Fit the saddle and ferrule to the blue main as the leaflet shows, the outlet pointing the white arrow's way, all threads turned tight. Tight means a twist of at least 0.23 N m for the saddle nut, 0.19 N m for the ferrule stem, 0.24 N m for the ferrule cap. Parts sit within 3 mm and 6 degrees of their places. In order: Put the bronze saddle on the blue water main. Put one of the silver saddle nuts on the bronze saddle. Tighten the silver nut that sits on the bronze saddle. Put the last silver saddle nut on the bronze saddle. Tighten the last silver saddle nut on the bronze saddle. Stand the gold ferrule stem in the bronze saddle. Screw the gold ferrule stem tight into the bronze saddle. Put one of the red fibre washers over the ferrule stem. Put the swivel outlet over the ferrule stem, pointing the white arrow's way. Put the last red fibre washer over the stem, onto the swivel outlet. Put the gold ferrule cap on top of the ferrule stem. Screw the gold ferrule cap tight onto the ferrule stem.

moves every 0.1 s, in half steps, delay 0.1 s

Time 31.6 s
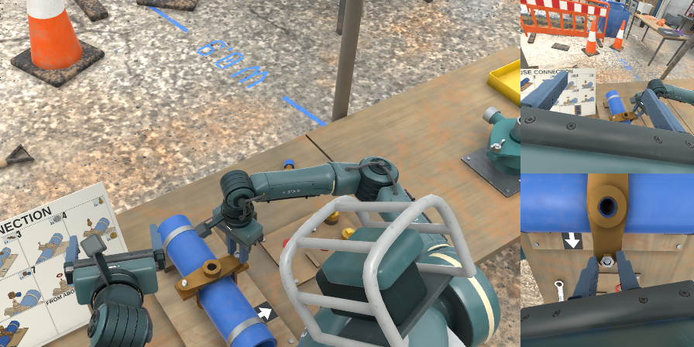C545 R492798476500600498415501552027e565751492 L446700412479530593598502521110e435739315

R500502500500392500500
R500502500502390500500
R502500500502392500500
R500498500500400500500
R500500500500432500500
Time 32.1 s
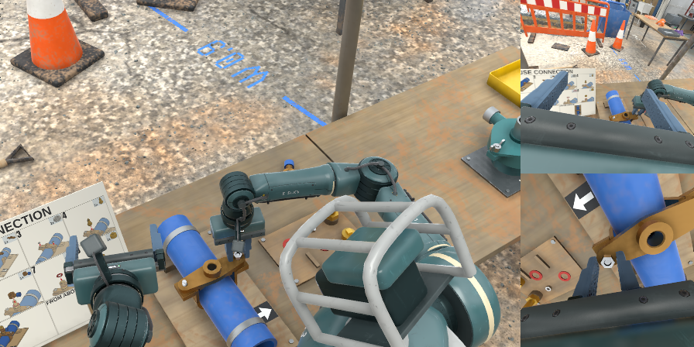C545 R492798476500600499410500456027e565751492 L446700412479530593598502521110e435739315

R500500500500476500485
R500500500500536498500
R500500500500586500500
R500500500500606500500
R500500500500610500500
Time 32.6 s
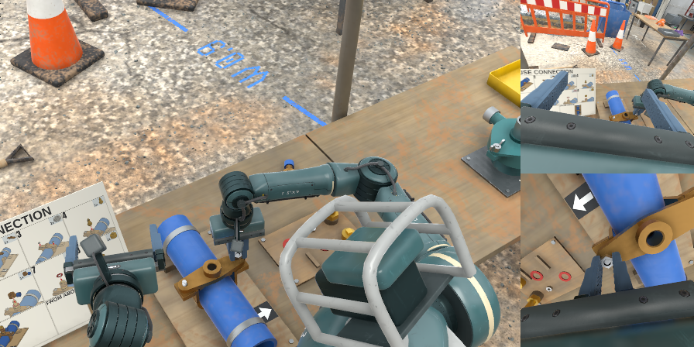C545 R492798475501600499400501495017e565751492 L446700412479530593598502521110e435739315

R502500500500610500494
R502500500500612500500
R502500500500610500500
R502500500500608500500
R502500500500610500500
